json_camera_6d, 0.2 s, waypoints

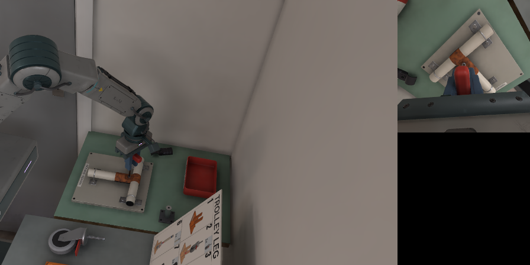R -217 102 1271, -19 74 64, -63 41 -66, 17. Base. Camera 1041, 19 -74 -65
{"arm": {"position": [-0.217, 0.102, 1.271], "rotation": [0.754, 0.532, -0.386, -0.628, 0.412, -0.660], "gripper": 0.017}, "base": [0.000, 0.000, 0.000]}

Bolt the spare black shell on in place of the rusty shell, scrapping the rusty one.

{"arm": {"position": [-0.216, 0.100, 1.274], "rotation": [0.963, 0.268, -0.015, -0.185, 0.621, -0.761], "gripper": 0.000}, "base": [0.000, 0.000, 0.000]}
